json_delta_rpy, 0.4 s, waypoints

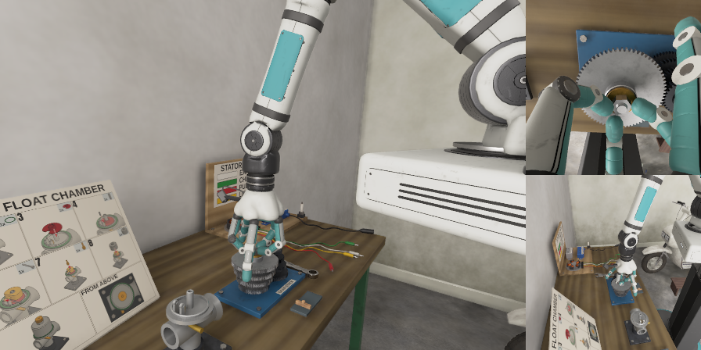R 408 195 102, -1 0 -100, -53 -85 1, 16, tips 0 -13 132, 94 -31 143, 28 6 132, -3 6 128, -89 -29 145. Base. Camera -101 594 400, 77 -61 -18, -61 -79 4

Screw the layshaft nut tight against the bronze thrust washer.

{"arm": {"position": {"x": 7.2, "y": -0.5, "z": 0.0}, "rotation": {"roll": 0.1, "pitch": -0.3, "yaw": -0.4}, "grip": 0.23, "thumb": {"thumb_x": 0.0, "thumb_y": -14.4, "thumb_z": -0.3}, "index": {"index_x": 11.9, "index_y": -3.6, "index_z": -8.7}, "middle": {"middle_x": -3.9, "middle_y": 12.2, "middle_z": 0.4}, "ring": {"ring_x": -9.7, "ring_y": 12.2, "ring_z": 3.6}, "little": {"little_x": -13.7, "little_y": -4.2, "little_z": -8.3}}, "base": {"forward": 0.1, "left": 0.0, "turn_left": 0.0}}
